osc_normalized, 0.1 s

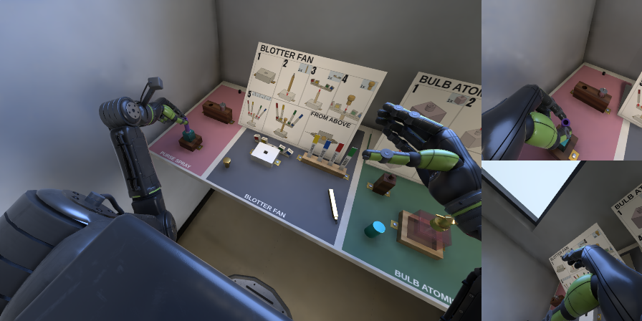R 411 -45 328, 9 100 -4, 99 -8 8, 96, tips 15 -12 123, 21 106 124, 4 106 125, -13 107 122, -28 104 102. L 440 455 122, 50 -39 -77, -62 -79 0, 2, tips 15 -35 125, 15 -61 125, 6 -44 65, -10 -42 57, -22 -41 52. Base. Camera 87 38 557, 54 30 -79, 49 -87 0

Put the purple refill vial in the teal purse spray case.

[0.000, 0.000, 0.000, 0.000, 0.000, 0.000, -1.00, 0.000, 0.000, 0.000, 0.000, 0.000, 0.000, 0.000, 0.000, 0.000, 0.000, 0.000, 0.000, 0.000, 0.000, 0.000, 0.000, 0.001, -0.063, 0.000, 0.000, 0.000, 0.99, 0.000, 0.000, 0.000, 0.000, 0.000, 0.000, 0.000, 0.000, 0.000, 0.000, 0.000, 0.000, 0.000, 0.000, 0.000, 0.000, 0.000, 0.000]
